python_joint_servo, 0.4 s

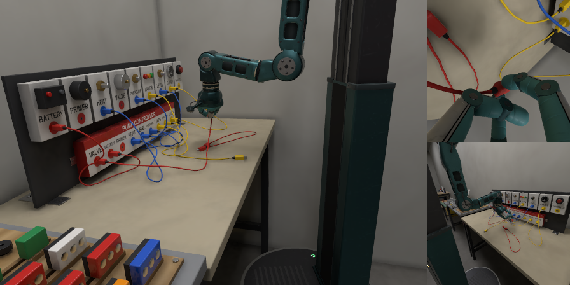R joints 21 -3 106 -4 -99 60, 357 -212 116, 10 -70 -70, 10 -70 71, 23, tips 0 27 114, 12 7 150, -16 9 152. Torso joints 816. Base. Camera 312 963 372, 3 -95 -30, -100 -1 -5
arm.servo_j([0.366, -0.059, 1.843, -0.077, -1.734, 1.048])
arm.gripper.move(0.023)
arm.move_thumb(0.000, 0.027, 0.114)
arm.move_index(0.012, 0.007, 0.150)
arm.move_middle(-0.016, 0.009, 0.152)
torso.move(0.816)
base.move(0.000, 0.000, 0.000)

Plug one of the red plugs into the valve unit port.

arm.servo_j([0.148, -0.047, 1.960, -0.067, -1.851, 0.823])
arm.gripper.move(0.008)
arm.move_thumb(0.000, 0.027, 0.113)
arm.move_index(-0.007, -0.004, 0.137)
arm.move_middle(0.004, -0.002, 0.140)
